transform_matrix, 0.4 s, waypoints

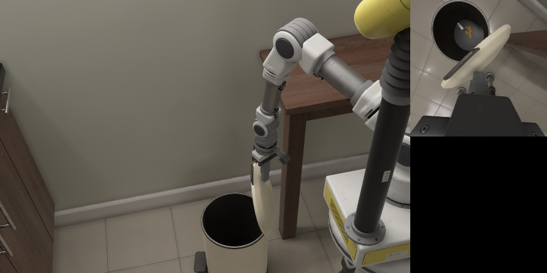R 374 243 583, 0 0 -100, 44 -90 0, 0. Camera -673 540 1864, 71 -8 -70, -18 -98 -7
matrix: 0.899 0.437 0.002 0.374 0.437 -0.899 -0.001 0.243 0.002 0.002 -1.000 0.583; gripper: 0.000

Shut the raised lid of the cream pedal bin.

matrix: 0.899 0.438 0.003 0.392 0.438 -0.899 0.001 0.314 0.003 0.001 -1.000 0.567
